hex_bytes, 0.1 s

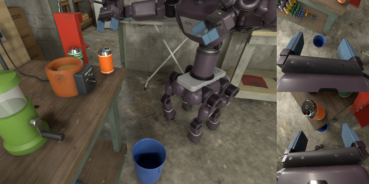R -163 217 834, -17 81 -56, -77 24 59, 94. L 237 186 615, -80 59 -6, -6 2 100, 94. Camera 1266, 0 60 80, 100 1 0

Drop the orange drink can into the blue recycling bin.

84C7A28407888087F7000800800800800800800000
